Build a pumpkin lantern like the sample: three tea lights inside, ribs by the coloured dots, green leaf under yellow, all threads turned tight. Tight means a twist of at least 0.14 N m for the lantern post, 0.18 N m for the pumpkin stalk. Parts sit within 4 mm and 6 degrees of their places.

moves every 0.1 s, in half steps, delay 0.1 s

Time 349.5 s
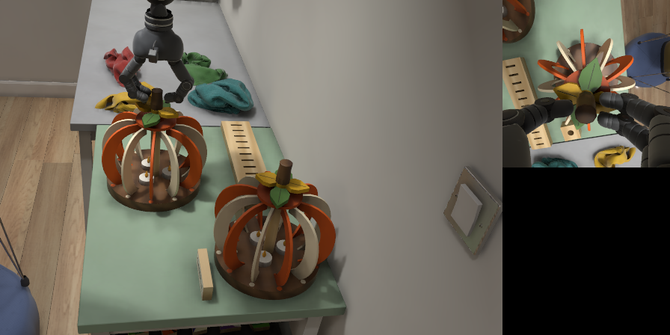C535 R462652520500600500400500498033t500471658i515527660m485527660e450514425

R498496502500402500500
R498498502498404500500e495484509
R496498502500402500500
R498496502500402500500e491480511
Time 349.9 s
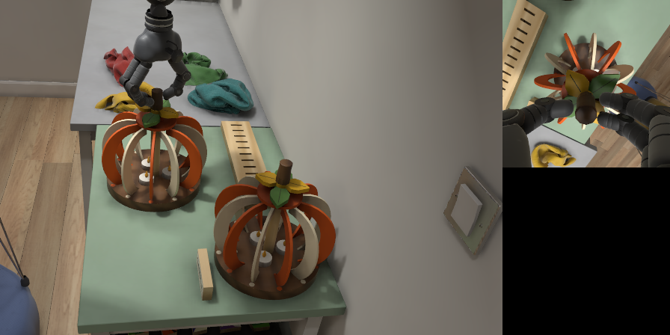C535 R462652520500600500420500440033t500471658i515527660m485527660e448509427

R498498500500402498500
R496498502500402498500e490480513
R496498502500402500500
R498496504500402500500e490480515
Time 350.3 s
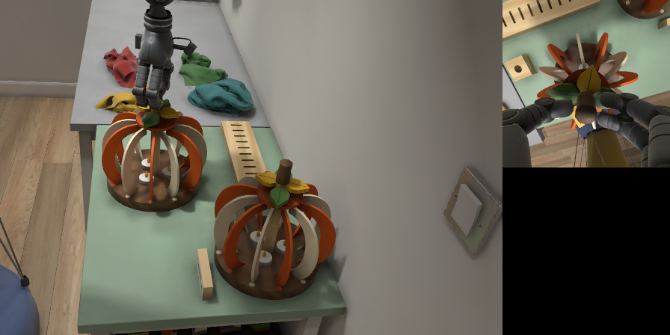C535 R462652520500600500489500401033t500471658i515527660m485527660e446505430

R500498502498402500500
R498496502500400500500
R498498502500402500500e491484511
R498498500500404500500
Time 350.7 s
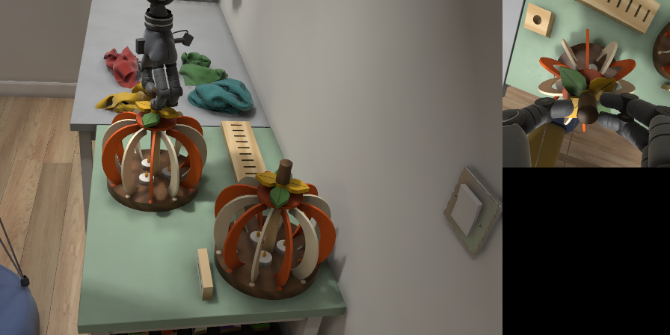C535 R462652520500600500559500419033t500471658i515527660m485527660e444500433

R498496502500404500500
R498496502500404500500e490482517
R496498502500416498500e500498504
R496498502500432498500e512518485
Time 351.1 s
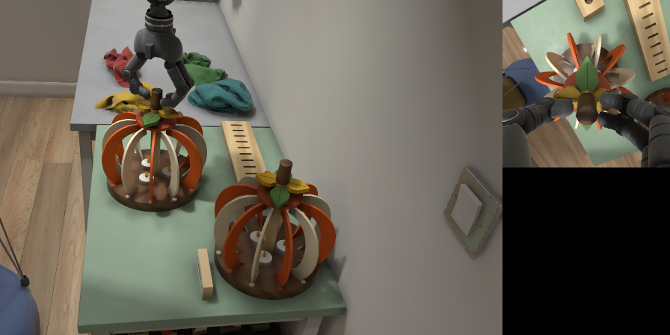C535 R462652520500600500597500476033t500471658i515527660m485527660e441495437

R498498500500458500500
hold
hold
hold
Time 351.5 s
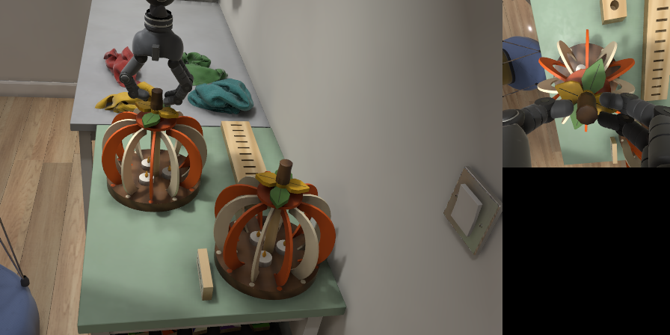C535 R462652520500600500600500501033t500471658i515527660m485527660e442497435

hold
Rt500502500i500498500m500498500
Rt500506500i500495500m500495500
hold
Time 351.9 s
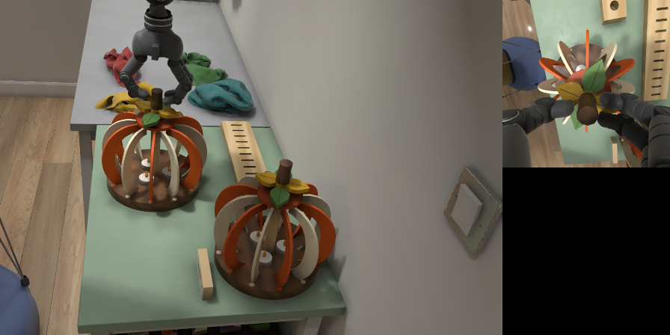C535 R462652520500600500600500501032t500472658i515526660m485526660e442497435

Ri500495500m500495500
Rt500502500i500495500m500495500
Rt500497500i500495500m500495500
Ri500495500m500495500
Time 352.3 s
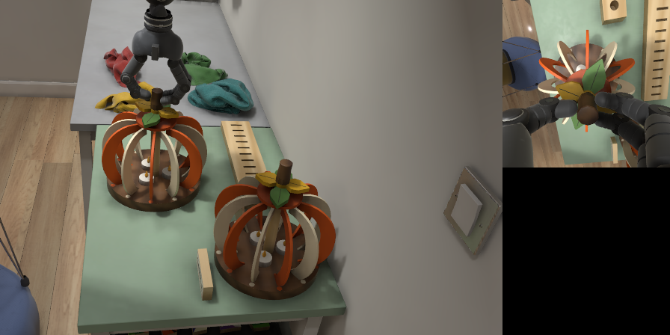C535 R462652520500600500600500501022t500477659i515521660m485521660e442497435

Rt500500499i500500499m500499500
Rt500503499i500499499m500499499
Rt500505498i500498498m500498498
Rt500505498m500497498
Ri500496498m500496498
Rt500503500i500497499
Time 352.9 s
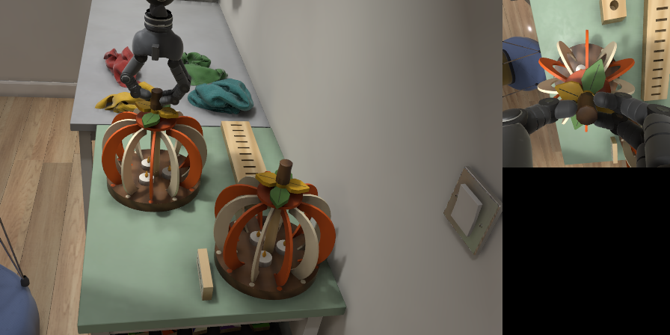C535 R462652520500600500600500501020t500477658i515519660m485520660e442497435

R498496502500502500500
R498496502500506500500t500503499
R498498502500530500500e517530480
R498498502500562500500e529556463
R500498502500584500500e538580448
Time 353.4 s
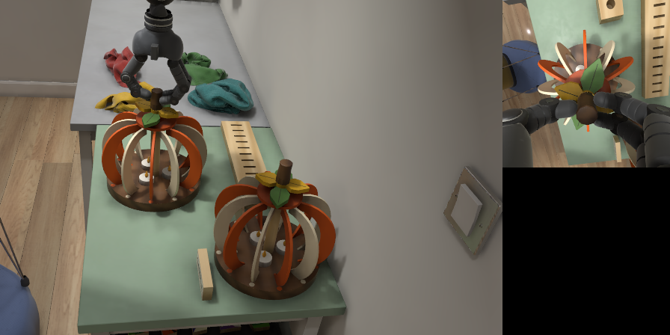C535 R462652520500600500600500492020t500477658i515519660m485520660e443499434

R500498502500594500500i500496498
R500498502500596500500t500504498
R500498502500596500500t500505498
R500498502500596500500
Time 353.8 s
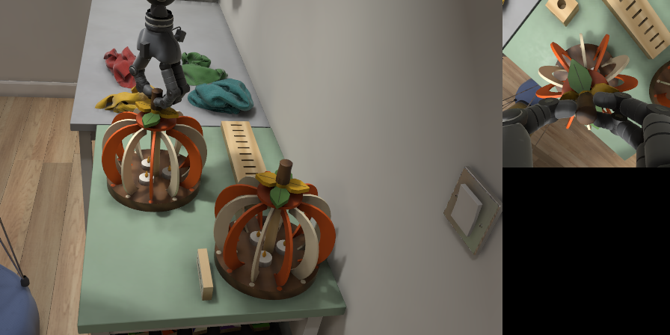C535 R462652520500600500579500439020t500476658i515518660m485519660e449511426

R500496500500598500500
R500498500500596500500e507522489
R500498500500598500500
R500496500500596500500
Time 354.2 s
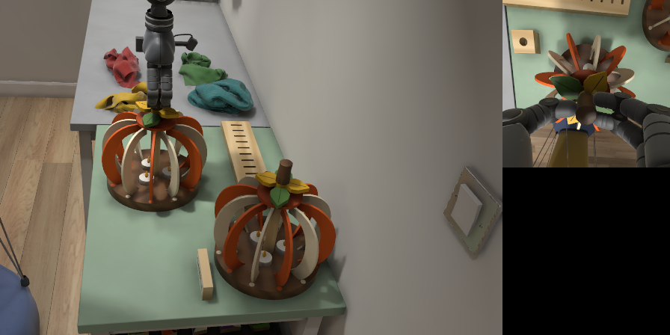C535 R462652520500600500520500402020t500477658i515518660m485519660e451516424

R500498500500596500500e508522487
R498498498500598500500
R498498498500598500500
R498498500500596500500e507522489
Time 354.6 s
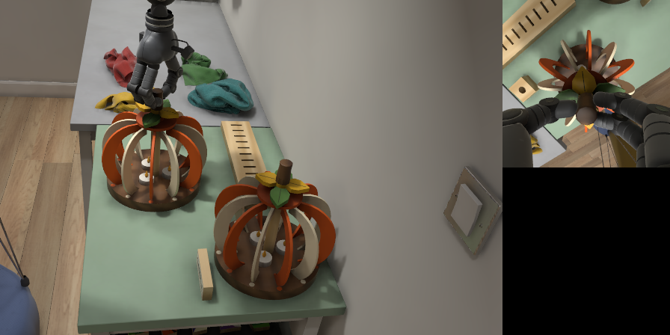C535 R462652520500600500451500413020t500477658i515518660m485519660e453520422

R498498498500596500500
R498498500500596500500e503510492
R498498498500592500500e498498496
R496498498500594498500
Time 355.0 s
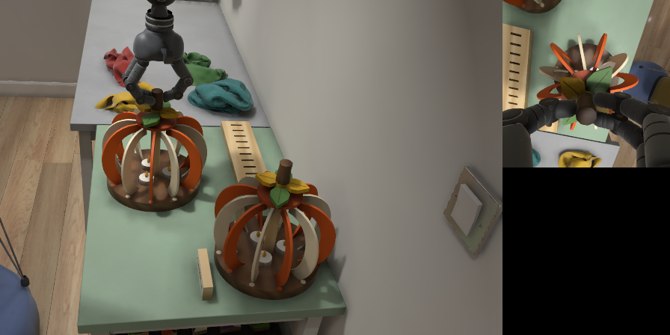C535 R462652519500600500403500475020t500477658i515518660m485520660e454524420

R496498500500596498500e503516490
R496498500500598500500
R496498500500598500500e505518491
R496498500500596500500
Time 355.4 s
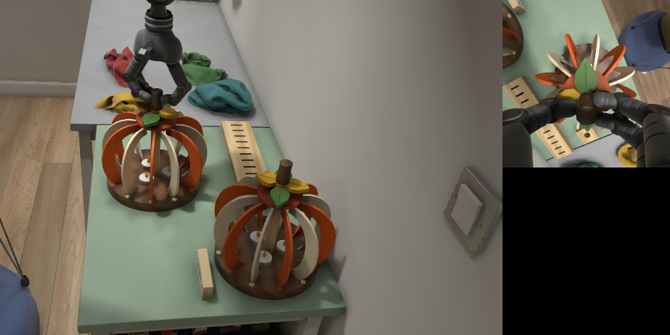C535 R462652519500600500410500543020t500477658i515518660m485520660e454526419

R496498500500596500500e505520491
R496498502500598500500
R496498502500598500500e505518493
R496498502500596500500
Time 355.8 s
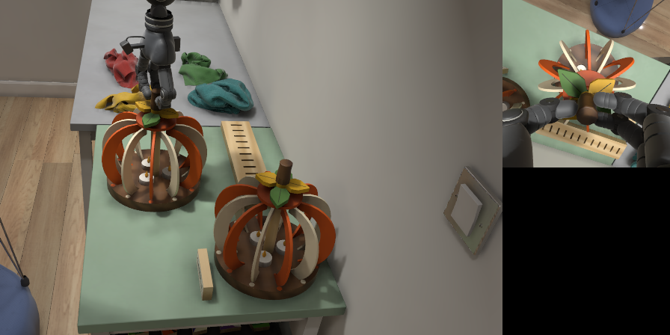C535 R462652519500600500460500592020t500477658i515519660m485520660e455529418

R496498502500596500500
R498498502500596500500e505518495
R498498502500598500500
R498498504500596500500
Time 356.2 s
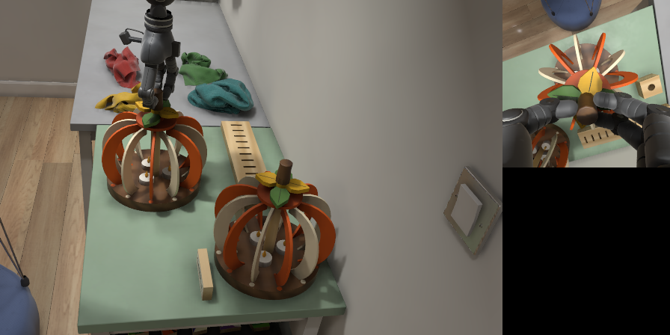C535 R462652519500600500530500595020t500477658i515519660m485520660e456533417

R498498502500594500500e502514496
R498498502500584500500e496486503
R498498502500566500500e493474507
R498498502500540500500
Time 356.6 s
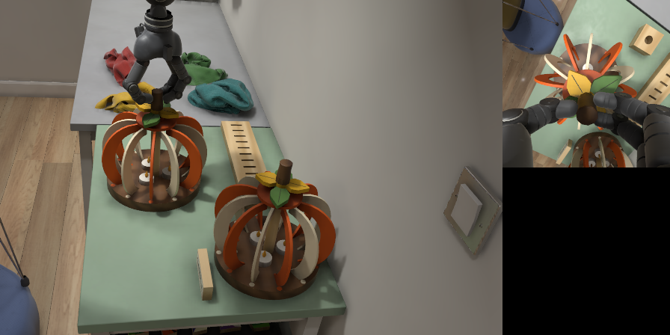C535 R462652520500600500583500556020t500477658i515519660m485520660e457534417

R498496502500516500500
Rm500495499
Rt500503498i500497499m500496499
hold
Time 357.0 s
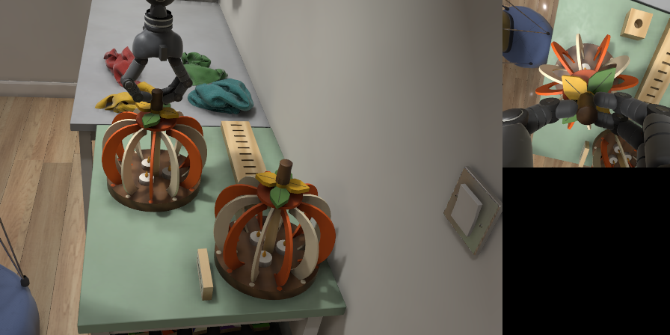C535 R462652520500600500592500539020t500477658i515519660m485520660e456531418

Rt500501499i500499499m500498499
R498498502500496500500t500499500i500501500m500501500
R498498502500472500500t500498500i500502500m500502500
R498498502500442500500t500497500i500503500m500504500e496490502
R498498502498420500500t500496500i500504500m500505500
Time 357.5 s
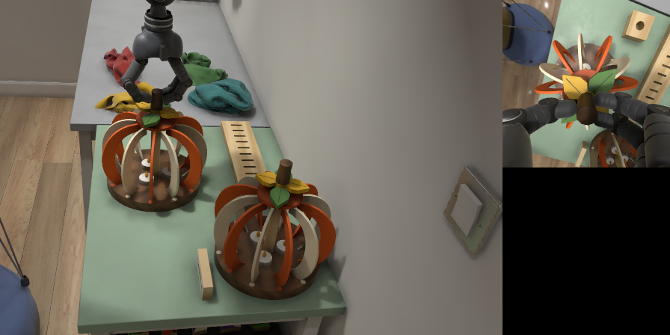C535 R462653520500600500588500547022t500476658i515520660m485520660e456531418

R496496500498408500500t500495501i500506500m500506500
R496498502500406500500t500497500e496490502
R498498502500404500500t500499500i500504500
R498496500500404498500e494484503
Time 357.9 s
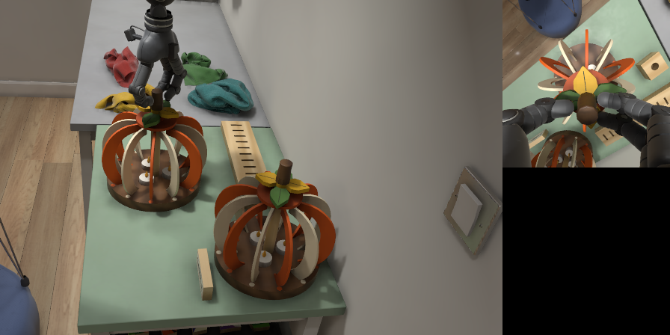C535 R462652520500600500550500587031t500472659i515524660m485526660e455528419

R498498500500406500500
R498498502500404500500e494484501
R498498502498404500500
R500496502498402498500
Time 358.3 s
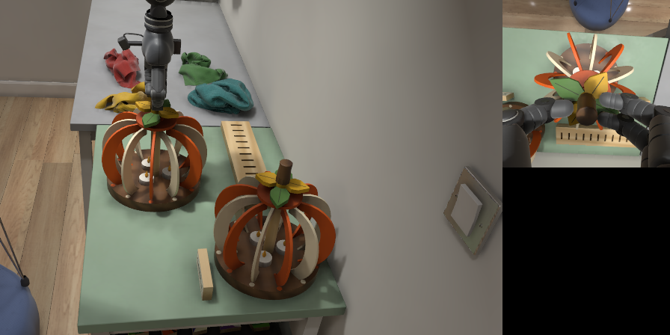C535 R462653519500600500482500598033t500471658i515527660m485527661e454524420

R498498502500404500500e496486503
R498498502500404500500
R498496502500404500500e493484505
R498498504500404500500
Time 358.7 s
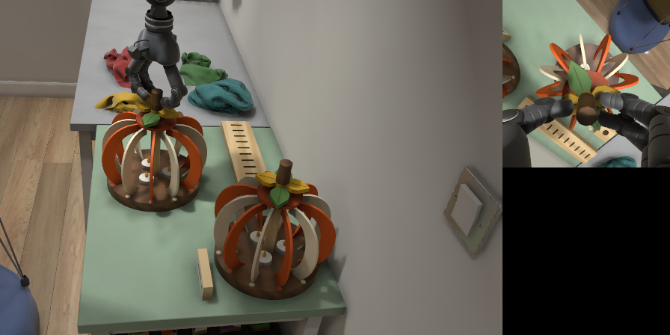C535 R462652519500600500417500556033t500471658i515527660m485527661e453520422

R498498502500404500500e493484507
R498496502500404498500
R496496502500404498500
R496498502498404500500e495484509
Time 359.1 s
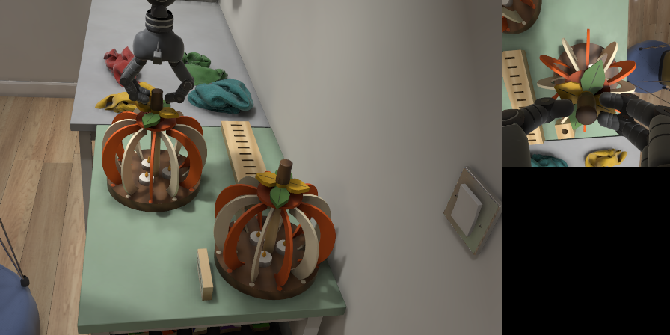C535 R462652520500600500401500487033t500471658i515527660m485527661e451516424

R498498502498402500500
R498498502500400500500e493480509
R498498502500400500500
R498496502500400500500
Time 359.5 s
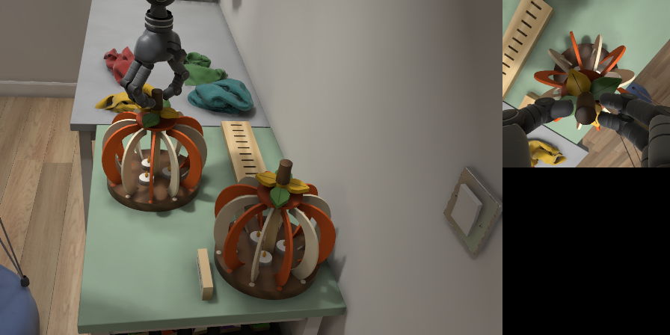C535 R462653520500600500434500425033t500471658i515527660m485527661e449512426

R498498502500406500500e491484509
R498496502500422498500
R496496502500446498500
R496496502500472500500
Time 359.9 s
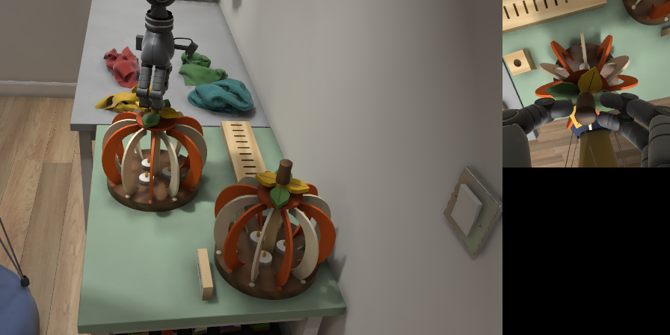C535 R462653520500600500495500400033t500471658i515527660m485527661e447507428

hold
hold
hold
R498498502t500507500i500495500m500494499
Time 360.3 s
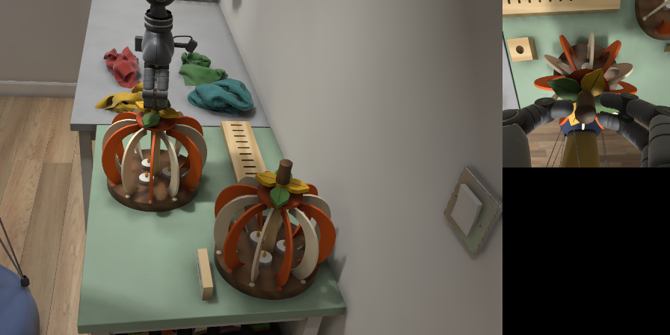C535 R462652519500600500508500400033t500471658i515527660m485527661e447507428

hold
Ri500495500
Rt500498500i500495500m500495500
Ri500495500m500495500
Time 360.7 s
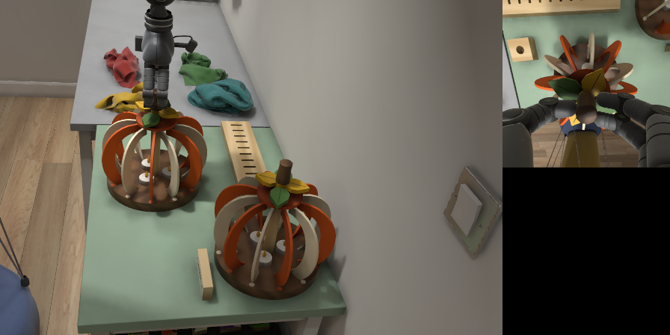C535 R462652520500600500507500400023t500476659i515522660m485522660e447507429

Ri500495500
R498498502i500495500m500495500
Ri500495500m500495500
Ri500500499m500495500
Rt500504499i500499499m500500499
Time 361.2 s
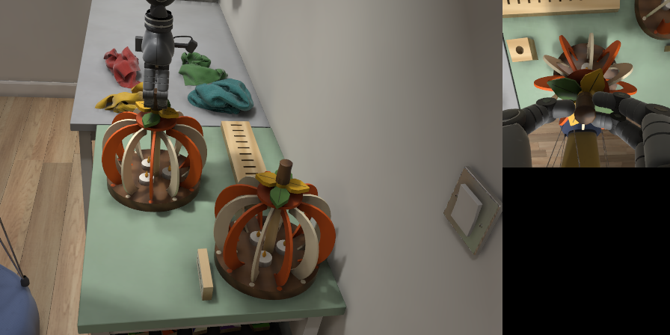C535 R462652519500600500507500400021t500473659i515517661m485516660e447507428

Rt500506498i500498498m500499498
Rt500507497i500496498m500497497
Rt500504499i500496499m500497499
hold
R498498502500504500500t500504499
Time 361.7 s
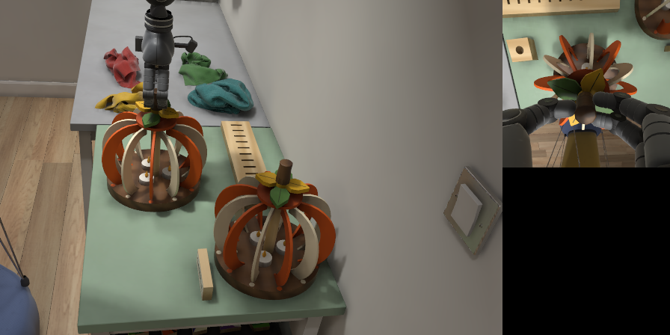C535 R462652520500600500507500400020t500475659i515518660m485517660e447507429

R498498502500510500500t500504498m500496498
R498498502500526500500i500496498
R498498502500560500500e507514491
R498498502500586500500
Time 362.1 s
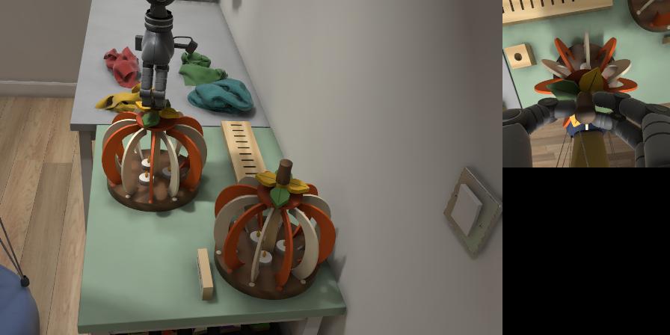C535 R462652519500600500498500400020t500475659i515518660m485517660e447507428

R496498502500596500500t500505498i500495498m500495497e510524483
R498498502502598500500
R498498502502598500500e508522483
R498498500500598500500
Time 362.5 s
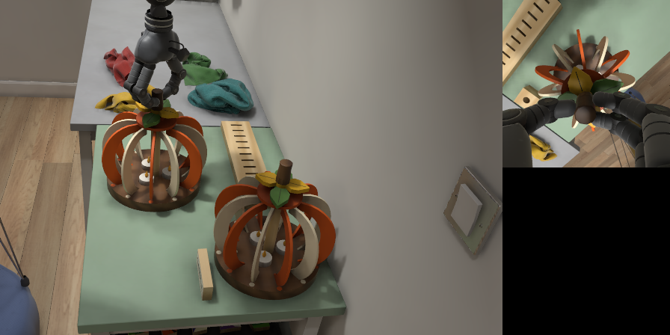C535 R462652520500600500429500429020t500475659i515518660m485517660e449512426

R498498502500598500500
R498498502500596500500e510526485
R498498500500596500500
R498498500500598500500e507522489
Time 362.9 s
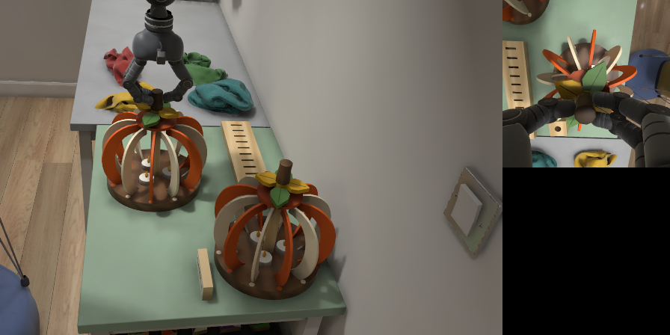C535 R462653520500600500400500493020t500475659i515518660m485517660e451516423

R496498500500600500500
R496498500500588498500
R496498500500572500500e505516493
R496498500500548500500
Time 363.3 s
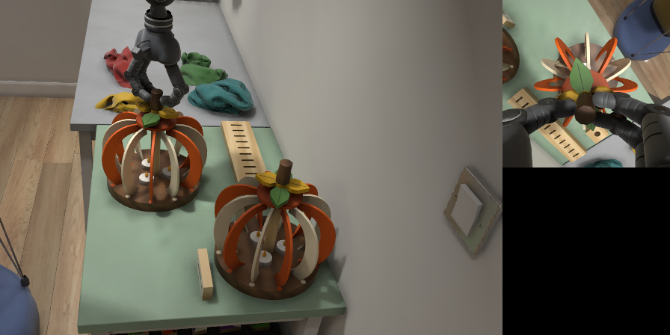C535 R462653520500600500418500557020t500475659i515517660m485518660e453520421

hold
R498498502
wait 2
Rt500509496i500494497m500489495
Rt500515492i500490494m500485492
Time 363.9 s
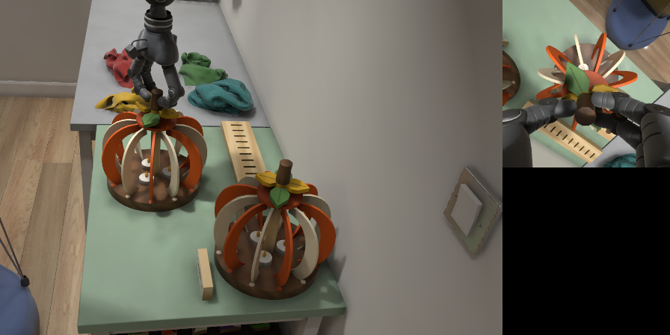C535 R462653519500600500427500568019t500476659i515516660m485519660e453521421

R498500502t500516491i500488494m500484491
Rt500517491i500487494m500482491
R498500502498508500500
R498502502498518498500
R498502502500540498500
R498504502500570500500e507520493
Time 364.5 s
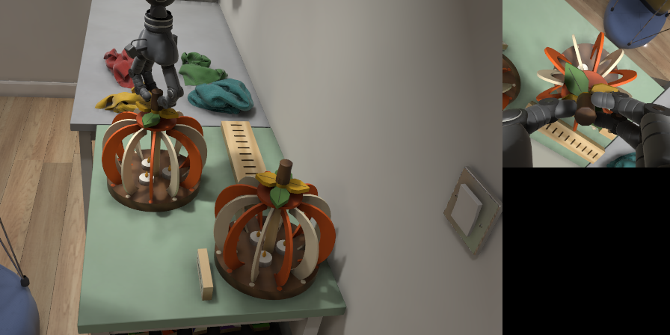C535 R462653520499600500429500571018t500476659i515516660m485519660e453521421

R498504502498590500500
R498504502498596500500e508522497
R498506502498586500500
R498506500498566500500
